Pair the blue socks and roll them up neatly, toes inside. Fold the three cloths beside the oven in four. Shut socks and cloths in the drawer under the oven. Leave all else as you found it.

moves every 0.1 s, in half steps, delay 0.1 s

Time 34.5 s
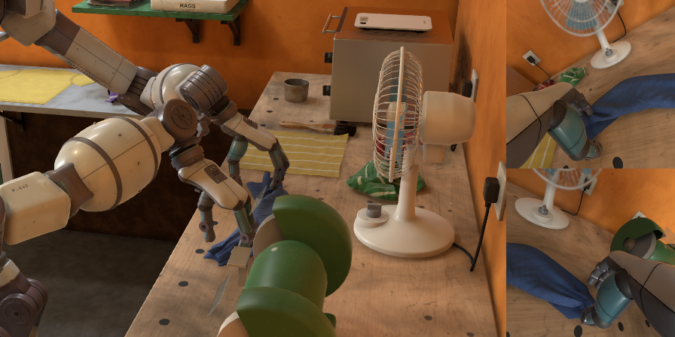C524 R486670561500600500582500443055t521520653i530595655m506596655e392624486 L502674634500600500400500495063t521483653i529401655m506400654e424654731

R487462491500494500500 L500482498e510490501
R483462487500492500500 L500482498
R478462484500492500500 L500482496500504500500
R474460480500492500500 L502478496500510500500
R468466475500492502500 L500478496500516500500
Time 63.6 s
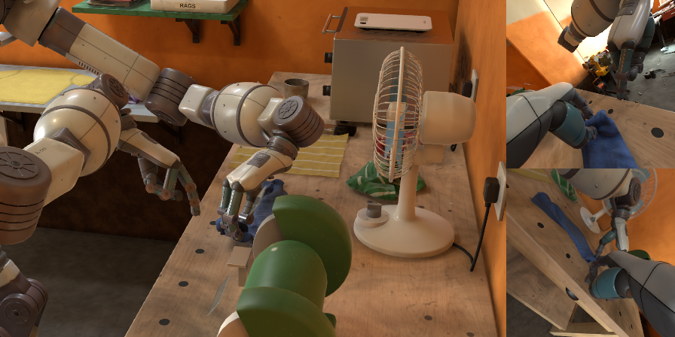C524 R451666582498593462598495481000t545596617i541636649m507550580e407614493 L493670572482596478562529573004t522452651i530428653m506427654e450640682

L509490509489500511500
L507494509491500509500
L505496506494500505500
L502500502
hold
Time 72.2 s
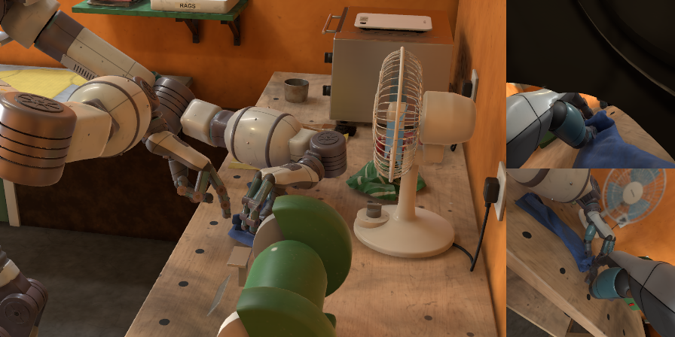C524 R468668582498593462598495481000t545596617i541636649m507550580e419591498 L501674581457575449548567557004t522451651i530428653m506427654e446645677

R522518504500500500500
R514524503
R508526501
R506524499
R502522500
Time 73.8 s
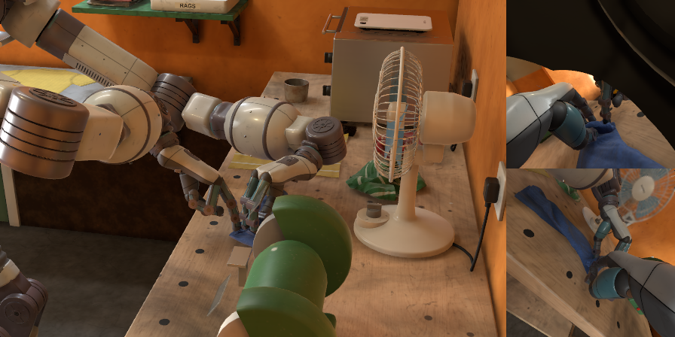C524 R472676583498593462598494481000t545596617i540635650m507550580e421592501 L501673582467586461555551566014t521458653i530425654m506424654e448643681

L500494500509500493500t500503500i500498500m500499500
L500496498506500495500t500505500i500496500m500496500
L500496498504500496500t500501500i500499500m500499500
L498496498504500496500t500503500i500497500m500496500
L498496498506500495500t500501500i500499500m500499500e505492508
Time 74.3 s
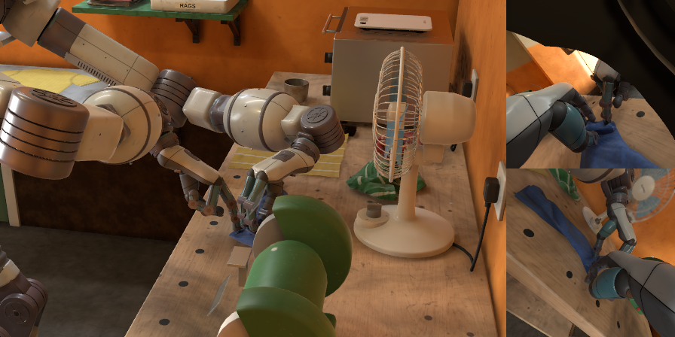C524 R472676583498593462598494481000t545596617i540636650m507550580e421592501 L501672581473591467558543569024t521464653i530420655m506420655e449641683

L498496498506500495500t500505500i500495500m500496500e507490507
L500496498504500496500t500501500i500499500m500499500
L500496498504500498500t500504500i500496500m500496500
L498496496506500495500t500501500i500499500m500499500
L495498494511500491500t500505500i500496500m500496500
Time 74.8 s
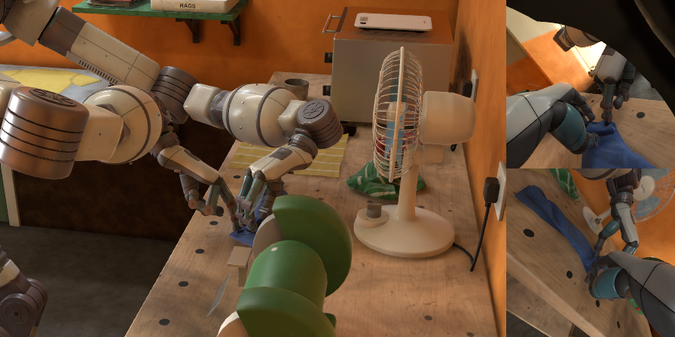C524 R472676583498593462598494481000t545596617i540636650m507550580e421592501 L501671581476593471560537571031t521467653i530416655m506416655e450639684

L493500493517500486500t500501500i500499500m500499500
L493502491519500484500t500504500i500496500m500496500
L491504491519500484500t500501500i500499500m500499500
L491502491519500484500t500504500i500496500m500496500
L493502491519500484500t501501500i500499500m500499500
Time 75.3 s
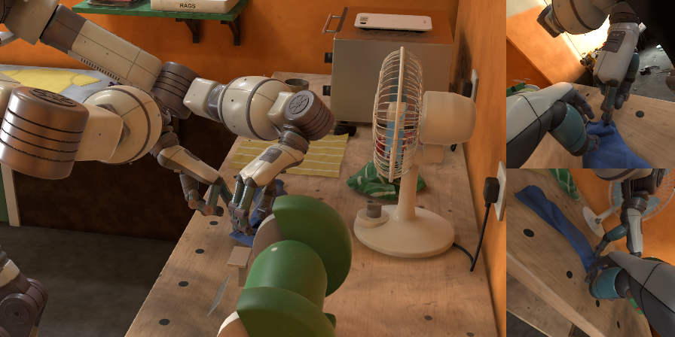C524 R472676583498593462598494481000t545596617i540636650m507550580e421592501 L499672580490599488563516576039t521471653i530413655m506412655e452636684

Ri500500501 L493504491519500484500t501504500i500496500m500496500
L493504491517500484500t500507500i500494500m500494500
L495500494509500491500t500507500i500494500m500493500
Li500496500
Ri500500499 L500502502500500500500
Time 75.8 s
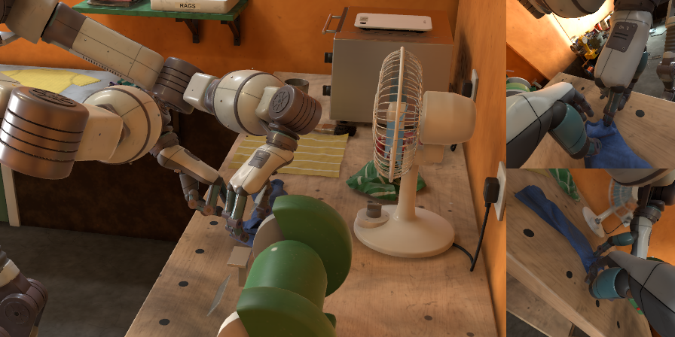C524 R472676583498593462598494481000t545596617i540636650m507550580e421592501 L499672578500600500564500577054t521479653i530405655m506404655e454633683

hold
L500500500
hold
L500500498502500500500t500499500i500501500m500502500
L498508496509500493500
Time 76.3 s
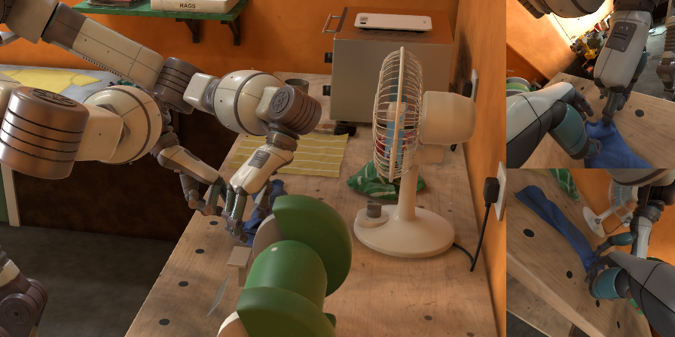C524 R472676583498593462598494481000t545596617i540636649m507550580e421592501 L499672578500600500564500577054t521479653i530405655m506404655e454633683

L495516494517500484500t500498500i500502500
L493518493520500482500t500497500
L493516493520500482500t500494499i500504499m500502499
L498510496513500489500t500498500i500503500m500504500
Lt500499500i500501500m500501500
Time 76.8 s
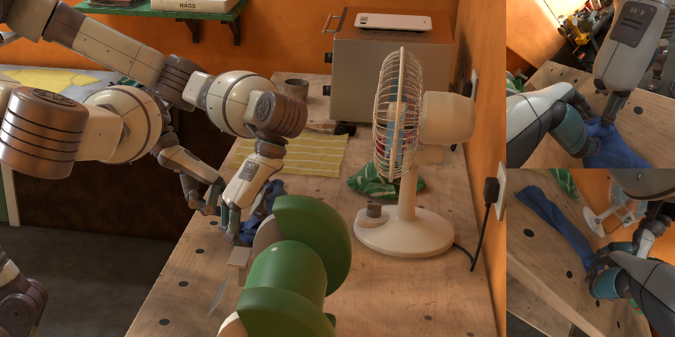C524 R472676583498593462598494481000t545596617i540636649m507550580e421592501 L498676577514598516563479575046t522474653i530409654m506408654e455631681

L502502504t500496500i500503500m500502500
Lt500494499i500504499m500502499
Ri500499501 L502504504t500493499i500505499m500503499
R500498500 Lt500494499i500505499m500503499
R498490502 Lt500495500i500504500m500503500
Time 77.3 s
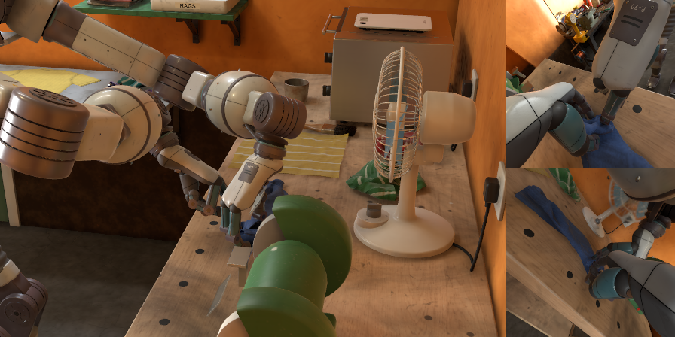C524 R472676583498593462598495481000t545596617i540636650m507550580e421592501 L498677578513598516563479575035t522467652i530414653m506411654e455631681

R494482505 Lt500496500i500503500m500503500
R489476511 Lt500497500i500503500m500503500
R484474520i500500499e515470515 Lt500505501i500498501m500501501
R480476524i500501499e527450528 L502498502493500507500t500502501m500499501
R480478526e527450530 L505496506487500511500t500504501i500498501m500500501e497504512
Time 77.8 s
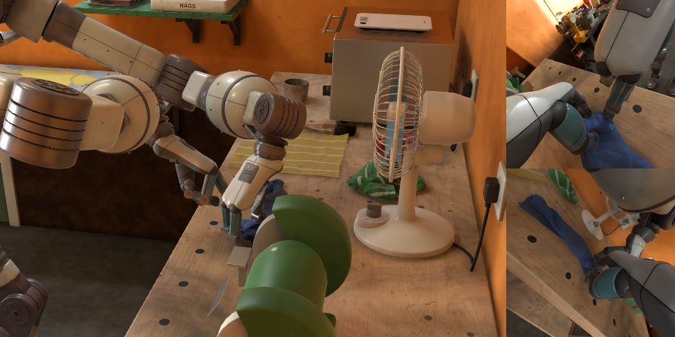C524 R469670587498593462598494481000t545596617i540635650m507550580e424585504 L498676578512598514563482576032t522467653i530415654m506414654e455631681

R482486526e520474524 L505498508483500514500m500501500
R488490519 L507494505483500514500t500501500i500501500m500502500
R493498509 L505498506483500514500
R498498502 L506496503483500514500t500499500i500502500m500502500
L505498506483500514500t500497500m500501500
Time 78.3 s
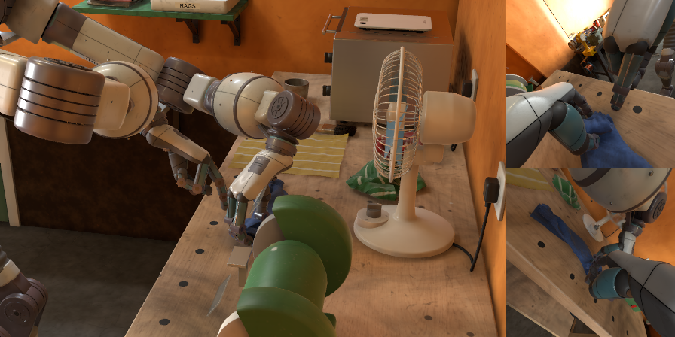C524 R466667591498593462598495481000t545596617i540636649m507550580e427582508 L499675579499600498564502577032t521468653i530416655m506416655e453634684

R500500500 L505496506483500514500t500499500m500501500
L505498508485500513500t500499500i500501500m500501500
L505498506485500513500t500496499i500504499m500503499
L507500505485500513500t499500500i500501500m500501500
L507498505485500513500t500497500i500502500m500501500
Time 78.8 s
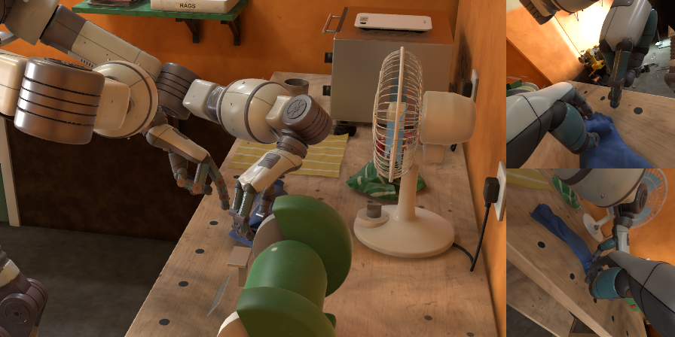C524 R466667591498593462598495481000t545596617i540636649m507550580e427582508 L500674580486598483563522575026t521465653i530419654m506418654e451638685

L505498506485500513500t500501500i500500501
L505498506485500511500t500499500i500501500
L505500506485500511500t500496499i500503499m500502499
L505500506487500511500t500501500i500501500m499500500
L504500504493500507500t500498500i500503500m500501500
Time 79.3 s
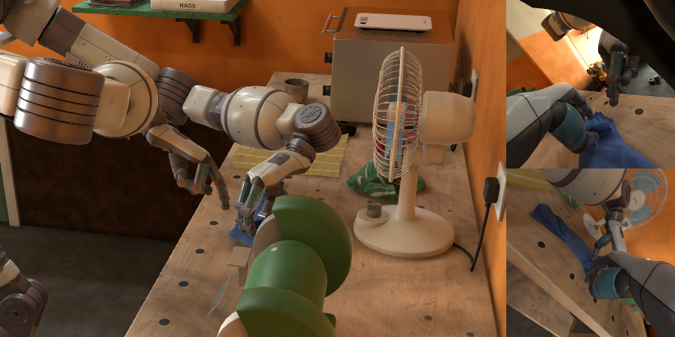C524 R466667591498593462598495481000t545596617i540636649m507550580e427582508 L501674581475592470559539570023t521463652i530421654m506419654e449641683

Lt500495499i500504499m500501500
Lt501492498i500506498m500503499
L498500500500500500500t500503501i500497501m500500501
Lm500499501
Li500495501
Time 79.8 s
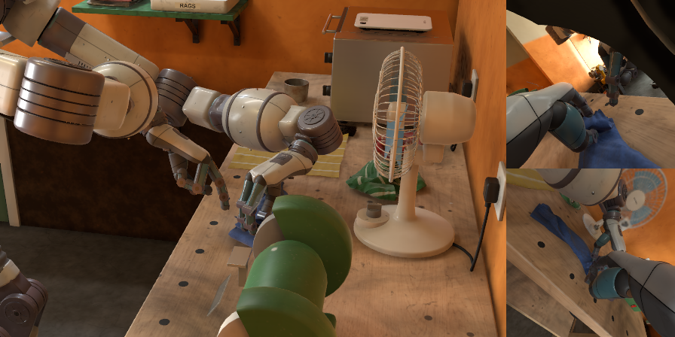C524 R466667591498593462598495481000t545596617i540636649m507550580e427582508 L501674581474591469559541570022t522462653i530421655m506420655e449641683

hold
hold
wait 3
R495498490502500500500 L500498502509500493500t500501500i500499500m500499500
R488494479504500500500 L500496502519500484500
R483490469506498499500 L498494500524500480500t500502500i500498500m500498500
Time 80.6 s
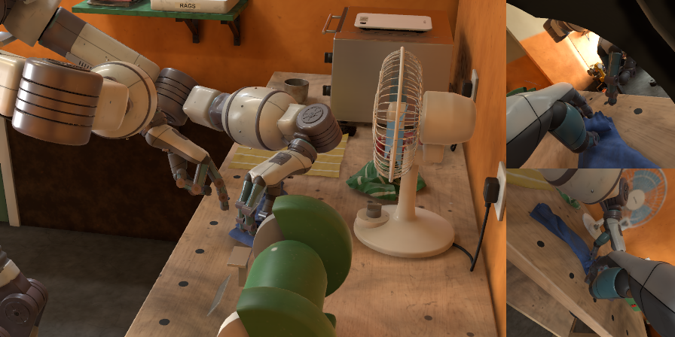C524 R465667589498593463598495481000t545596617i540636649m507550580e425581505 L501674582479595475561533573026t521465653i530419655m506419655e450640685

R483490463506498501500 L496494498524500480500i500499500m500499500e515472513
R482488455506498501500 L498496500522500480500t500502500i500498500m500498500
R482488451508498501500 L500496502522500480500i500499500
R483488445510496499500 L498498502522500482500t500502500i500498500m500498500
R483486441510496499500 L496496500522500482500i500499500
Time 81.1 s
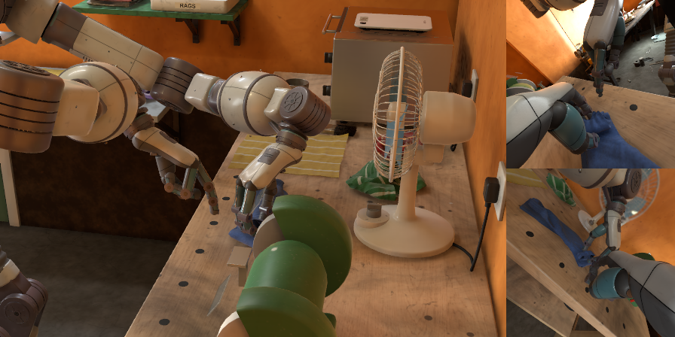C524 R460664577499595470599496484000t545596617i540636649m507550580e412578489 L502673583498600497564504577030t521467653i530417655m506416655e454633687

R480488438510498501500 L498496500522500482500t500502500i500498500m500498500
R482488435510498501500 L500496502522500482500i500499500m500499500
R484488433510496501500 L502496502522500482500t500503500i500498500m500498500
R486488435512496501500 L500498500522500482500t500502500i500499500m500499500
R486490437512498501500 L500498500522500480500t500503500i500497500m500497500
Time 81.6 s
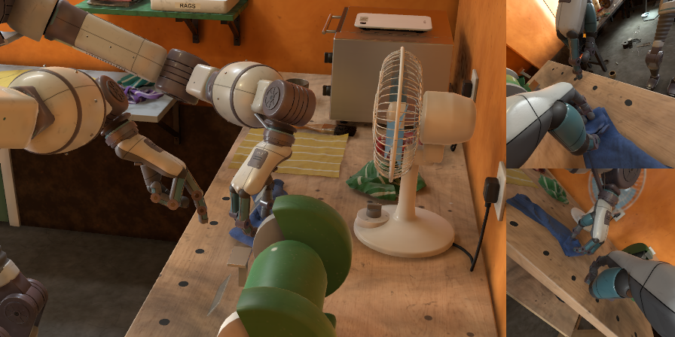C524 R455660558499598481599499487000t545596617i540636649m507550580e387575471 L502672585517596520562473574036t521470653i530414655m505414655e457627685

R486490437510498499500e406490454 L500496502522502480500t500501500i500499500m500499500
R489490441510498499500 L502498502522502482500t501503500i500497500m500497500
R491490447508498499500 L502498502522500482500t501500500i500501500m501500500
R494494452508498501500 L502502502517500486500i500501500m500501500
R494494458508498501500 L500502500511500491500t500498500m500502500
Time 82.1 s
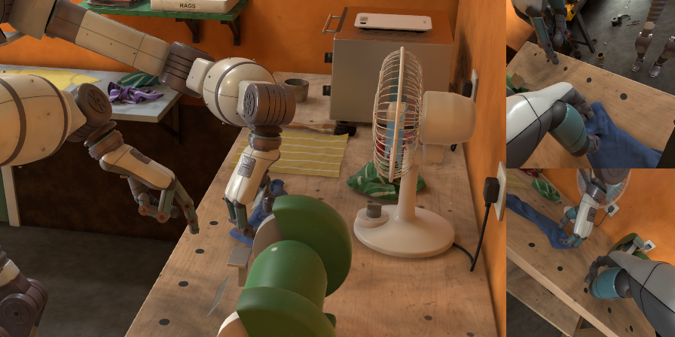C524 R452658545499599488599500489000t545596617i540636649m507550580e364574461 L504671586531588537556452567039t522472653i530413655m506412655e460622681

R495494464506498499500 L500504500507500493500t500498500i500501500
R496496472504500500500 L500504502507500493500t500495499i500503499m500502499
R499498484502500500500 Lt499500500i500501500m500501500
Lt500498500i500502500m500502500
L502500500t500495499i500503499m500502499
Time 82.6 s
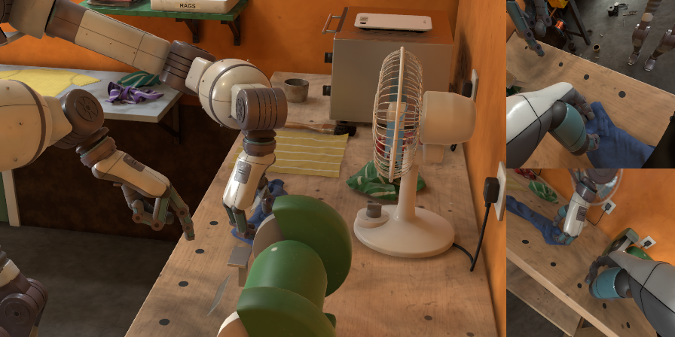C524 R451657539499600491599500490000t545596617i540636649m507550580e355575459 L504672586535584541554446565034t521469653i530415654m506415655e460621679

Lt500499500i500500501m500501500
Lt500502500i500499500m500499500
Lt500503501
Li500499500
hold
R500500500
Lt500498500i500501500
L500502500496500504500
L500502500491500509500t500495499i500503500m500501500e499502512
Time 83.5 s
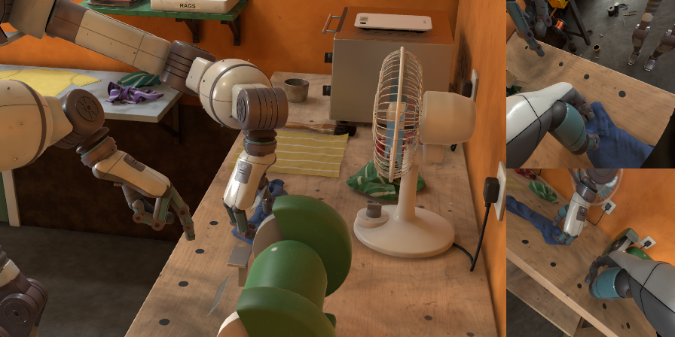C524 R452657539499600491599500490000t545596617i540636649m507550580e355575459 L504672586534585541554447565033t521468653i530416654m506415654e460621679

L500504502487500511500t500498500i500502500m500502500
L502504502487500511500t500497500i500504500m500504500
L500504500487500511500t500497500i500505500m500504500
L500504500487500511500t500496500m500504500
L500504500487498511500t500496500i500504500m500504500
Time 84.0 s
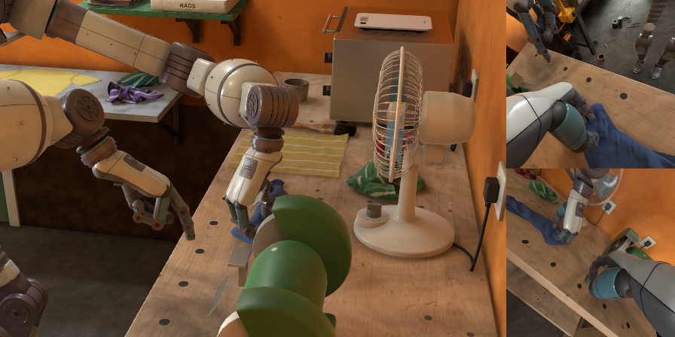C524 R452657539499600491599500490000t545596617i540636649m507550580e355575459 L503673586525592530559460570023t522463653i530421655m506419654e459624683

L502504500487498511500i500503500m500504500
L502504502483500514500t500499500i500501500m500499500
L502504504479500516500t500496499i500503499m500501500
L505504506478500518500t500499500i500501500m500502500
L504504504478500518500t500499500m500500501
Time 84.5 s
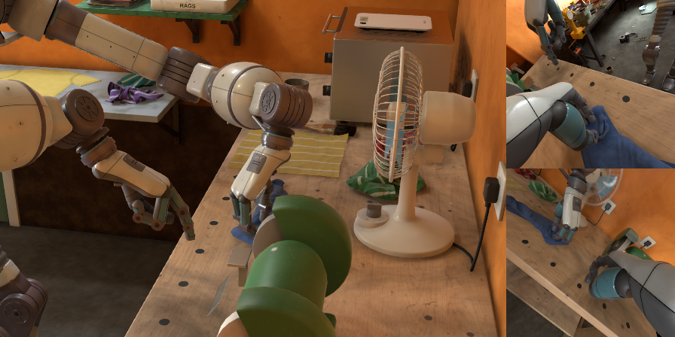C524 R452657539499600491599500490000t545596617i540636649m507550580e355575459 L503674585513598515563480575014t522458653i530426654m506423654e456629686

L504504504478500518500t499502501i500499501m500499501
L503504506478500518500t500499500i500501500m500502500
L505504506478500518500t500497499i500502499m500502499
L505504506480500520500t500494498i500504499m500502499
L502504504480500518500t500496499i500502499
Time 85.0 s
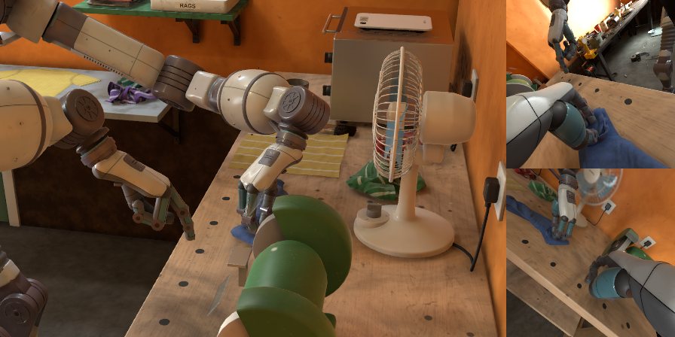C524 R451657539499600491599500490000t545596617i540636649m507550580e355575459 L503675586495600494564508577011t522457653i530427654m506425654e453635688

L502500502481500516500t500501500i500498500m500499500
L500498500481500516500t500507501i500494501m500497501
L502496500481500516500t500506501i500495501m500498501
L502498502483500516500t500508501i500494501m500496501
L500498502483500516500t499505501i500498500m500499500
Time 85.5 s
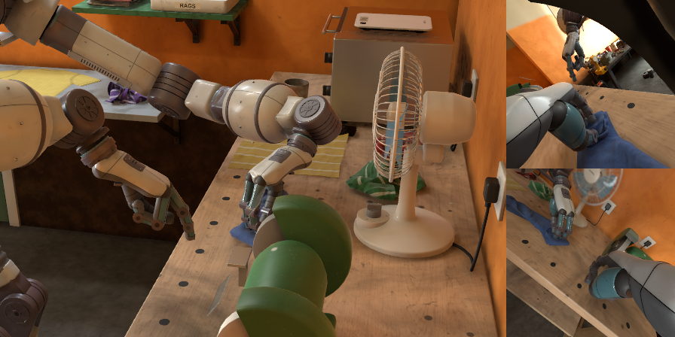C524 R451657539499600491599500490000t545596617i540636649m507550580e355575459 L503674585480595476561532573017t522460653i530423654m506423655e450639686

L500500502481500514500t499507501i500496500m500496500
L502500500483500514500t500504501i500499500m500499500e495506492
L500498498491500509500t500506500i500497500m500496500
L495498494500500502500t500504500i500499500m500499500
L493500493504500498500t499506500i500497500m500496500
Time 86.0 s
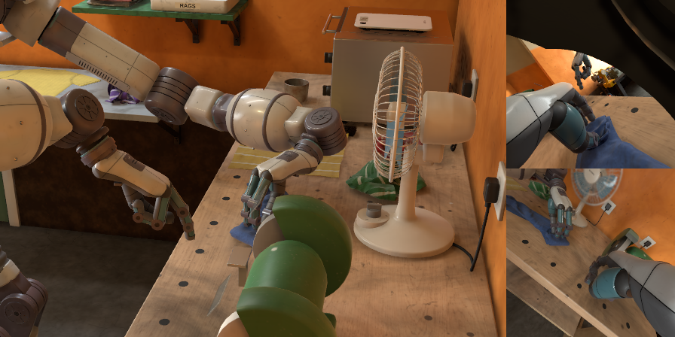C524 R452657539499600491599500490000t545596617i540636649m507550580e355574459 L503673585470588464556547568029t522468654i530419655m506419655e449641685

L495500494506500495500t500503500i500499500m500499500
L495500494506500495500t500506500i500496500m500496500
L495498494506500495500t500503500i500499500m500499500
L495498494506500495500t500505499i500496500m500496500
L495500494505500493500t500503500i500498500m500498500
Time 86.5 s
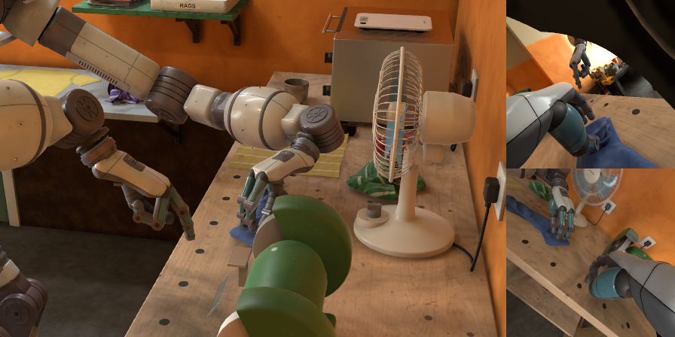C524 R452657539499600491599500490000t545596617i540636649m507550580e355575459 L501673583474591469558540570038t521473653i530415655m506415655e450640685

L493502491509500489500t500505500i500495500m500495500
L491504491517500484500t500503500i500497500m500498500
L491506489522500482500t500506500i500495500m500495500
L491506489522500482500t500503500i500498500m500498500
L491506489522500482500t500506500i500496500m500495500
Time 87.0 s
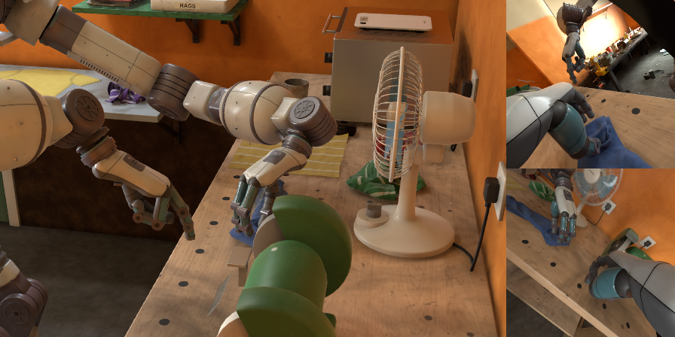C524 R451657539499600491599500490000t545596617i540636649m507550580e355574459 L500674582486597483562523575049t521478653i530409655m506409655e451637686

L493508491520500482500t500509500i500493500m500493500
L495504492513500487500t500512500i500491500m500491500
L496502498506500495500i500494500
hold
hold
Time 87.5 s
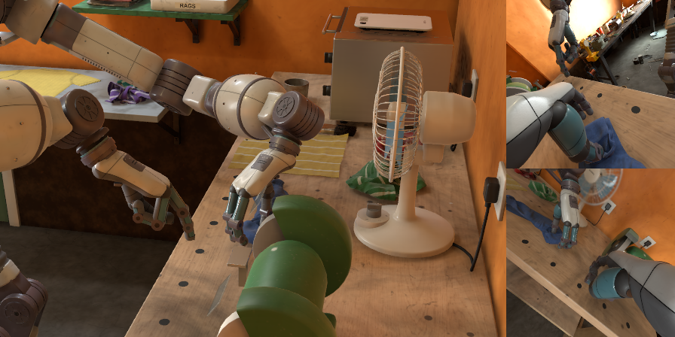C524 R451657539499600491599500490000t545596617i540636649m507550580e355575459 L499675581496600496564506577070t521490653i530400655m506399655e453635686

Lt501500500
Lt501498500
Lt501499500i500501500m500502500
L500506498507500493500t500494500i500502500
L500512498517500486500t500493501i500503500m500503500
L500510498515500487500m500503500
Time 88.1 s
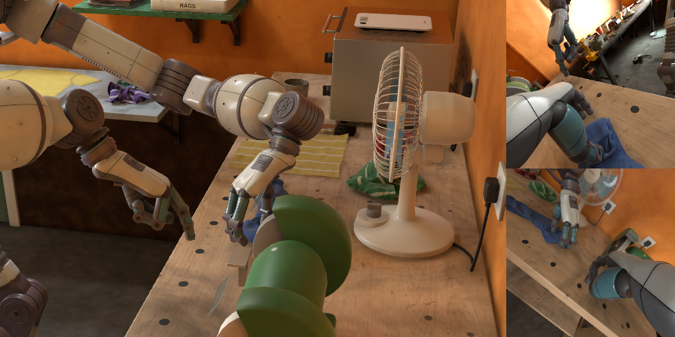C524 R452657539499600491599500490000t545596617i540636649m507550580e355574459 L499676581500600500564501577066t521487653i530401655m506401655e454634685

L500506500507500493500t500495500i500503500m500503500
L502504502t500496500m500503500
L502504504502500500500t500496500i500503500m500503500
L502504504t500495500i500503500
L502506504t500498500i500502500
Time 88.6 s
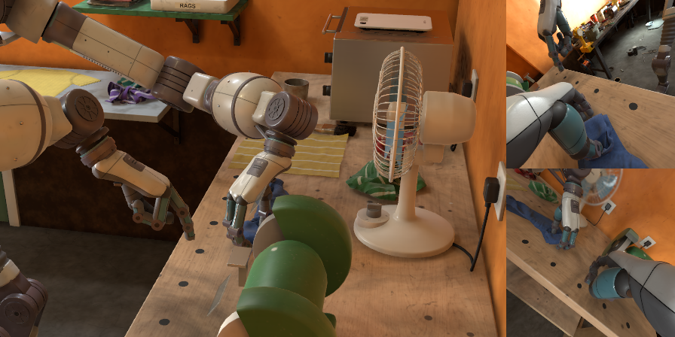C524 R451657539499600491599500490000t545596617i540636649m507550580e355574459 L500677581505600506564493577057t521481654i530404655m506405655e454633685

L504506504502500498500t500495499i500504499m500503499
L505506506t500493499i500506499m500503499
L505506506t500492499i500507499m500504499
L504504504t501492499i500506500m500504500
L504504504t501493499i500505500m500504500
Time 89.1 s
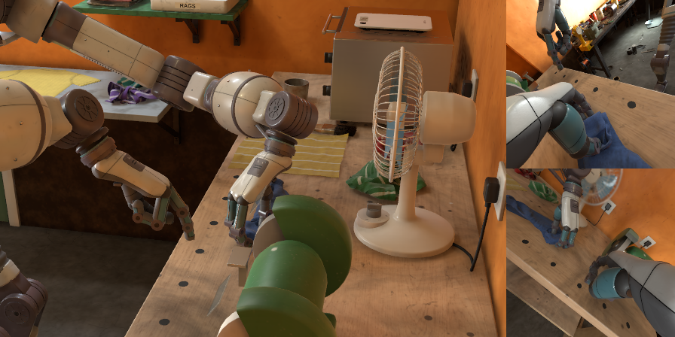C524 R451657539499600491599500490000t545596617i540636649m507550580e355575459 L500677582505600507564491577044t521474653i530410654m506410654e454633685

L502504504t500494500i500504500m500503500e502494504
L502504504t500495500i500504500m500503500
L502504504t500495500i500504500m500504500
L502504502500500500500t500495499i500504499m500504499
Lt501494499i500504499m500504499
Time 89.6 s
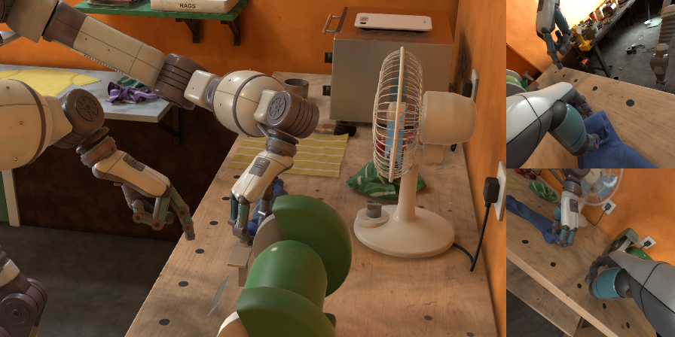C524 R451657539499600491599500490000t545596617i540636649m507550580e355574459 L501677583506600507564491577032t521468652i530417654m506415654e455631686

Lt501496499i500503500m500503500
L500502500t500498500i500501501
L500502500500502500500t500500501
hold
hold
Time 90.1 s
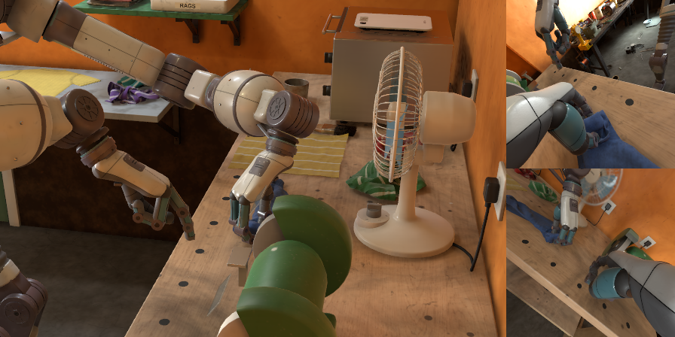C524 R451657539499600491599500490000t545596617i540636649m507550580e355574459 L501677583506600507564490576026t522465653i530420654m506419654e455631686

L502502502496500502500t500501500i500499500
L504502504495500507500t500501501i500499501m500499501
L505502506493498507500t500502501i500498501
L504502504493500507500t500498500i500501500
L504502504493500507500t500494499i500505499m500503500
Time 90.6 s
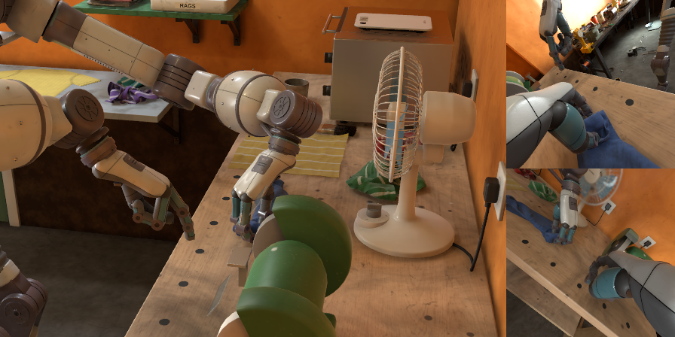C524 R451657539499600491599500490000t545596617i540636649m507550580e355574459 L502677584503600503564496577026t522464653i530418655m506418655e454632687

L505502506493500507500t500492498i500507498m500504499
L505502506489500509500
L505500506487500511500t500494499i500504499m500503499
L505500506485500513500i500502500
L505500506485500511500
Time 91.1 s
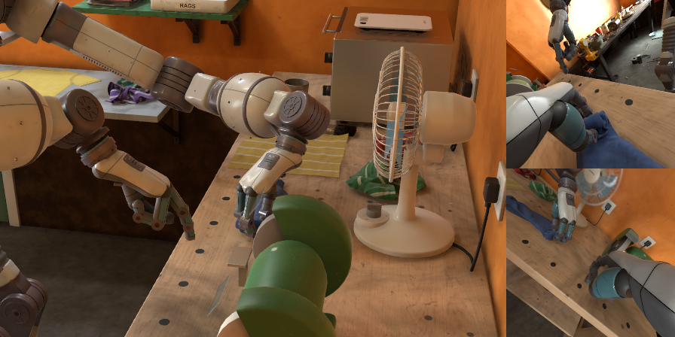C524 R452657539499600491599500490000t545596617i540636649m507550580e355574459 L503676585494600493564509576013t522457652i530425653m506422654e453635687

L505500506485500511500t501497500i500502500m500502500
L505500506485500513500i500503500
L504502504487500513500t501496499
L504502504487500511500i500504499m500503499
L505500506487500511500t500496499
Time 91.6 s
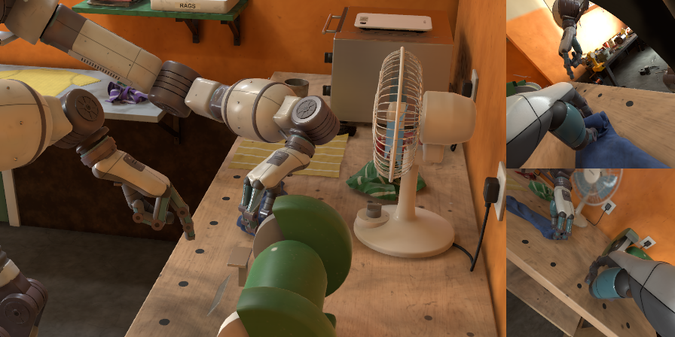C524 R452657539499600491599500490000t545596617i540636649m507550580e355574459 L503676586484597480562525574010t522455651i530426654m506424654e451637687

L505500506487500511500
L505502506487500511500
L505502506487500511500
L504502504491500507500
hold
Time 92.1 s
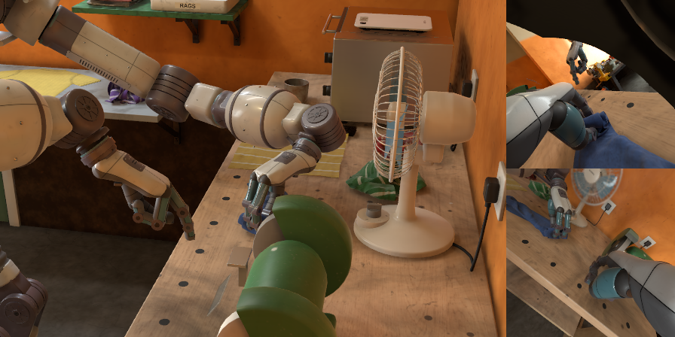C524 R452657539499600491599500490000t545596617i540636649m507550580e355574459 L504676587475592470559539570009t522454651i530426654m506424654e450640686

Li500504499
hold
hold
Lt501497499
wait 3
L502496502496500504500
L504490504491500509500
L505488506489500509500
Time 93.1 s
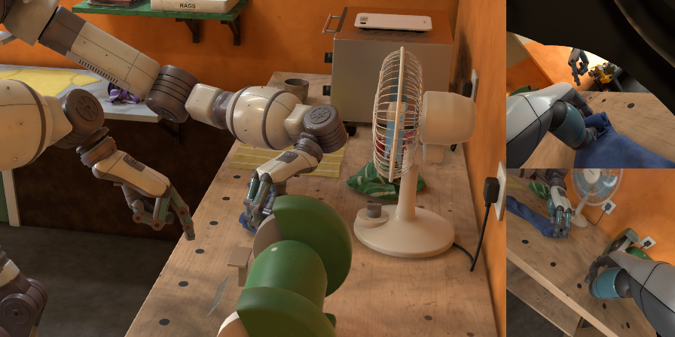C524 R451657539499600491599500490000t545596617i540636649m507550580e355574459 L504674587472590467558543569009t522455651i530426654m506424654e450640685

L505488506491500509500
L505492508491496509500m500502500
L507498509489494509500
L509500513489492507500
L509498511489492507500m500502499
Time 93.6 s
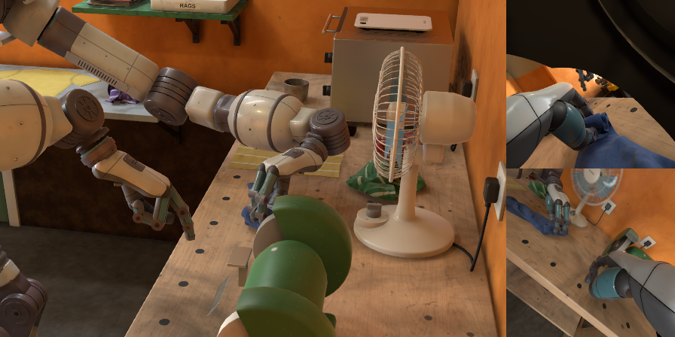C524 R451657539499600491599500490000t545596617i540636649m507550580e355574459 L506672589467584457551554566009t522455651i530427654m506425654e448642686

L507498513489492509500t500496499e493510515
L507500513489492509500
L507504513493488507500
L507506513494486505500
L507506515494486503500
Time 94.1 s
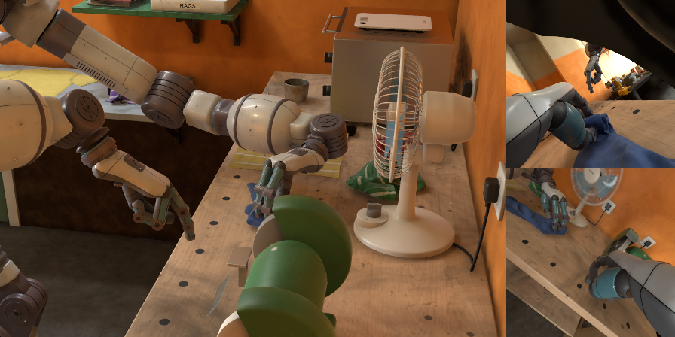C524 R452657539499600491599500490000t545596617i540636649m507550580e355574459 L508672592467577446540563566009t521455651i530427654m506425654e446646690

L505506514494486503500
L503504510496490502500
hold
hold
L500502498
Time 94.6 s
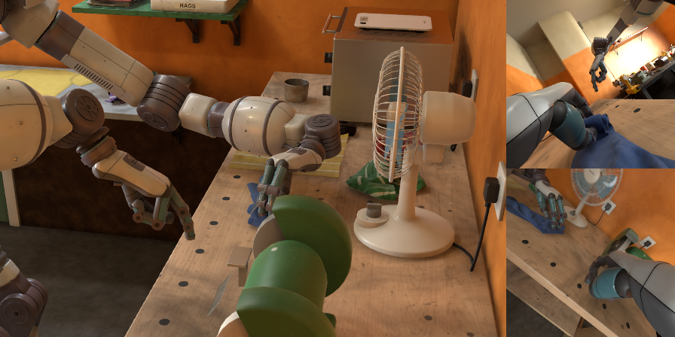C524 R452657539499600491599500490000t545596617i540636649m507550580e355574459 L509673594469576442536565567009t521455651i530427654m506425654e443649694

hold
hold
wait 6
L503502506500496500500
L503502510500490500500
L503500514500488500500
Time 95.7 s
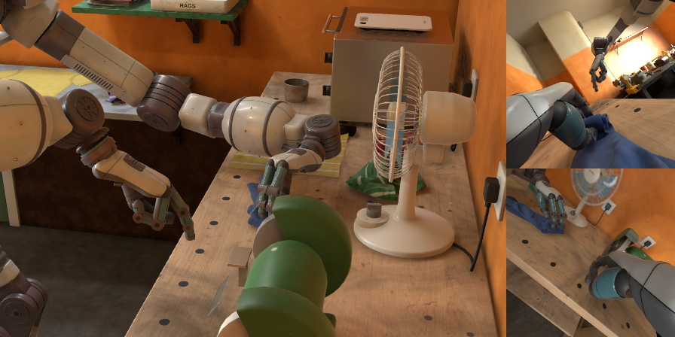C524 R452657539499600491599500490000t545596617i540636649m507550580e355574459 L509673594470576442534565568009t521455651i530427654m506425654e442650696

L503498512500488500500
L503500510508490495500
L500500504517494492500
L502496502521496492500t501497500
L502498504521498492500i500502500
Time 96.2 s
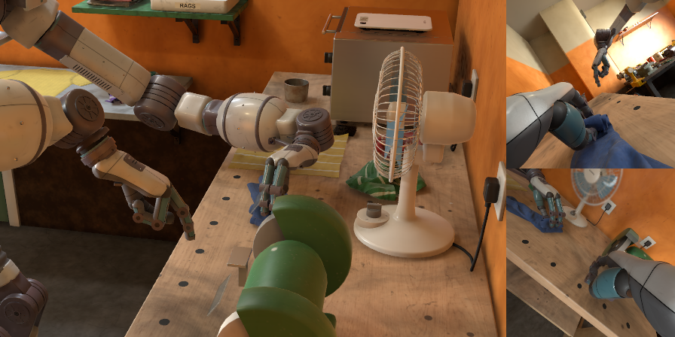C524 R452657539499600491599500490000t545596617i540636649m507550580e355574459 L510673597478582447530558576009t521455652i530427654m506425654e441649702

L500500504521498490500t501499500i500501500m500501500e512476523
L500498504523496490500t501503500i500498500m500499500
L502496504525496490500t500505501i500497501m500498501
L500496502527498490500t500504501i500497501
L500494502527500490500t500505500i500496500m500497500
